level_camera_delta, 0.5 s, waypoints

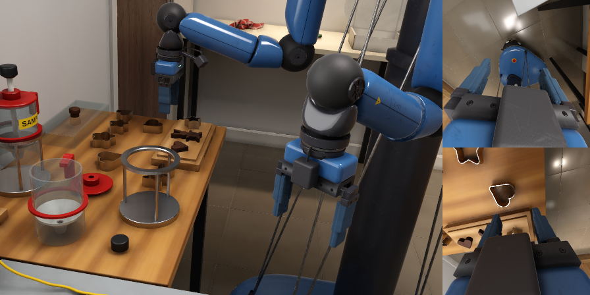R -104 435 1169, 0 100 0, 20 0 98, 60. L 167 397 603, 0 100 0, -73 0 69, 94. Base. Camera 507, 3 42 90, 100 -8 0

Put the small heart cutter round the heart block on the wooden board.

R384508549500569500500 L500500500 B500500500
